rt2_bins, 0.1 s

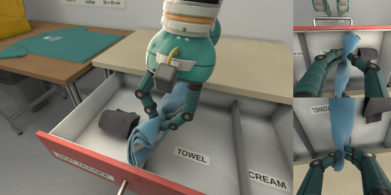R 527 46 844, 16 5 -99, 8 100 6, 5, tips 0 -10 145, 12 13 147, -12 12 146. L 361 58 845, -8 6 -99, 8 100 6, 6, tips 0 21 146, 12 -2 147, -12 -4 147. Base. Head 20 40. Camera 188 29 1039, 72 26 -64, 34 -94 0

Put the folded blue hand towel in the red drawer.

0 128 127 118 129 126 132 255 128 128 128 128 128 128 128 128 128 127 124 118 130 129 133 254 128 128 128 128 128 128 128 128 128 128 128 128 128 128
